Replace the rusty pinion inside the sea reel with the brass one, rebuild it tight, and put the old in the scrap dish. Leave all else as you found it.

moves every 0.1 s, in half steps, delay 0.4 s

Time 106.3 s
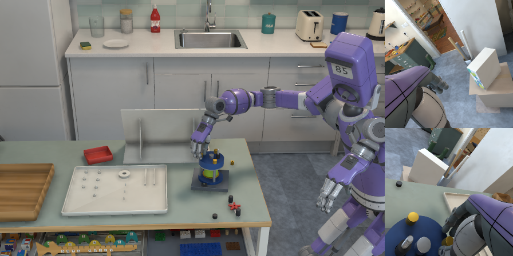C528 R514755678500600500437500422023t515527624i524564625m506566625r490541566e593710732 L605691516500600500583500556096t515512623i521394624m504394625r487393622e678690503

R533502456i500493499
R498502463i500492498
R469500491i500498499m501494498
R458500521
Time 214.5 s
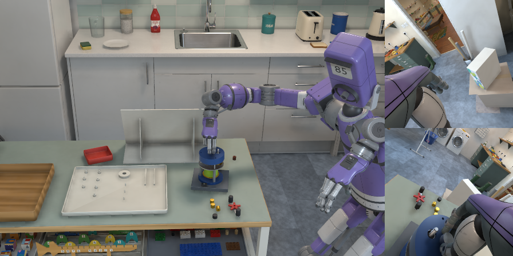C528 R526749678501600500487500401014t514532624i523561625m506562626r489543556e592707732 L605691516500600500583500556096t515512623i521394624m504394625r487393622e678690503

R500508500
R498510499
R500510500
R500510500
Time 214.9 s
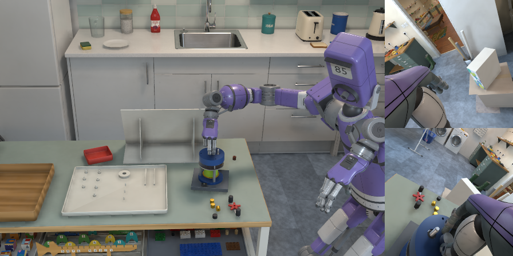C528 R526750678500600500487500401014t514532624i523561625m506562626r489543556e592707733 L605691516500600500583500556096t515512623i521394624m504394625r487393622e678690503

R500512500
R500510500
R500510500
R500508500
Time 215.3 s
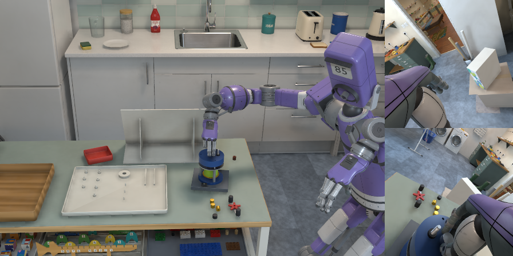C528 R526751678500600499486499401014t514532624i523561625m506562626r489543556e592708732 L605691516500600500583500556096t515512623i521394624m504394625r487393622e678690503

R500508500
hold
hold
R500504500t502512497i499493498m500494498
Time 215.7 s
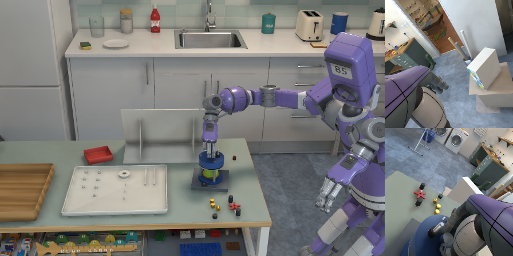C528 R526754678500600500486500401014t514532624i523561625m506562626r489543556e592709732 L605691516500600500583500556096t515512623i521394624m504394625r487393622e678690503

Rt501504499i500498499m500498499
Rt500499500i500501500m500501500
Rt500499500i500502500m500502500
Rt500498500i500502500m500502500
Rt500498500i500502500m500503500
Rt500494500i500506500m500507500r500499501
Rt500492500m500508500r500499505
R500502500t500491500m500507500r501497507
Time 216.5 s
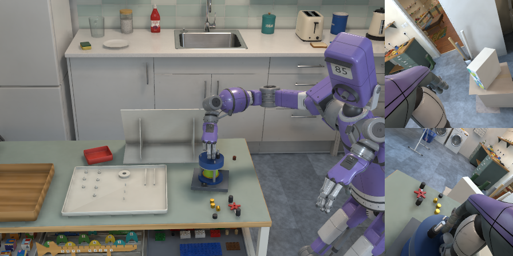C528 R526755678500600499486499401017t515531624i524563625m506563625r489543556e592709732 L605691516500600500583500556096t515512623i521394624m504394625r487393622e678690503

Rr501498507
Rt501495500r501499505
Rt501499500r500500503
Rt501508499i500497499m500497499r500500501
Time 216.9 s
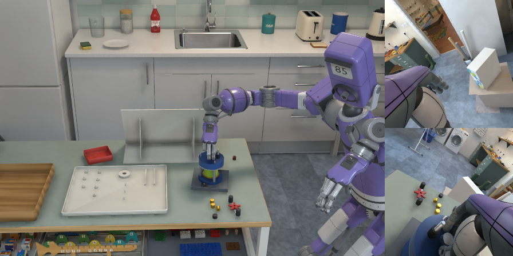C528 R526755678500600500486500401028t515526624i524568625m506570625r489542559e592709732 L605691516500600500583500556096t515512623i521394624m504394625r487393622e678690503

R500500500t501516498i499494499m500494499r500500497
R500494500t501520496i499492499m500491498
R500474500i499494499
R500452496500502500500t499490502i501506501m500503501r500500503
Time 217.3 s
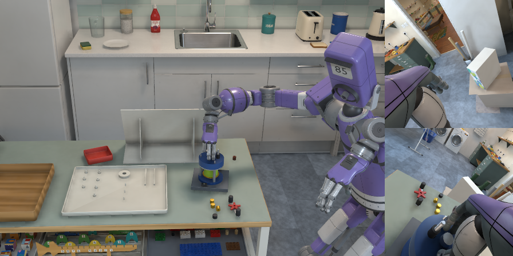C528 R526755678500600500486500401034t515521624i524569625m506572625r490540565e592709732 L605691516500600500583500556096t515512623i521394624m504394625r487393622e678690503

R500432482502510501500t499487503i501507501m500505502e496472504
R501428467502520501500t499486503i501507501m500505502
R500454437500538500500t500495501i500502501m500502501
R500488411500554500500t500501500
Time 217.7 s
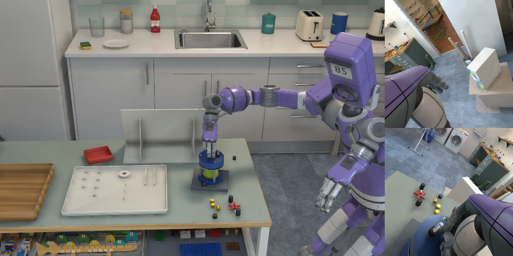C528 R526753678500600500486500401016t516534622i523564625m506565624r490540562e592709732 L605691516500600500583500556096t515512623i521394624m504394625r487393622e678690503

R500512397500562500500t501503499i500499500
R499522399500564500500
R499536403498568499500
R501550409497574501500
